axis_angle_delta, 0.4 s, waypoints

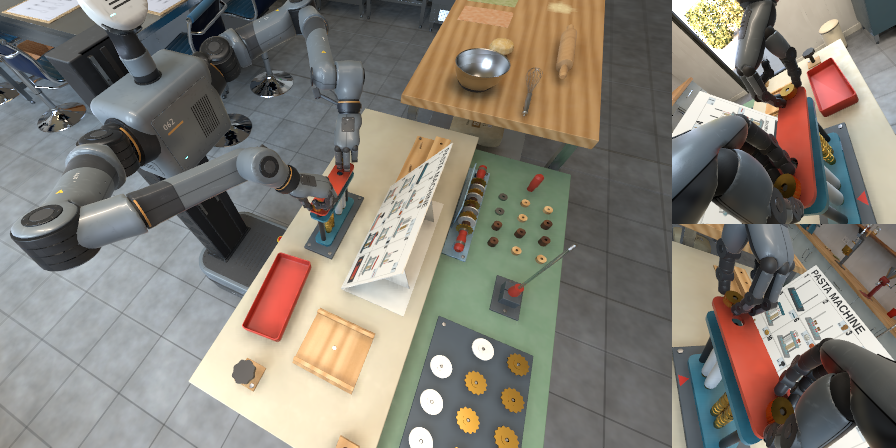R 542 -55 212, 0 0 -100, 79 61 0, 27, tips 17 24 124, 26 71 125, 6 65 125, -13 40 67. L 542 111 214, 0 0 -100, -38 92 0, 24, tips 16 -26 124, 25 -65 125, 6 -67 125, -13 -40 67. Base. Camera 814 -449 857, -26 47 -85, 91 42 -5

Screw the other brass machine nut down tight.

right position: 0.1 0.1 -0.1; rotation: 0.01 0.02 -1.00 21.5; gripper: 0.6; thumb: 0.2 1.6 -0.4; index: 0.0 -0.9 -0.2; middle: 0.0 -0.7 -0.3; ring: 0.0 0.0 -0.5
left position: 0.1 0.1 0.0; rotation: 0.02 -0.01 -1.00 21.1; gripper: 0.6; thumb: 0.2 -1.4 -0.4; index: -0.1 0.7 -0.2; middle: 0.0 0.8 -0.3; ring: 0.0 0.0 -0.5
base: 0.0 0.0 0.0
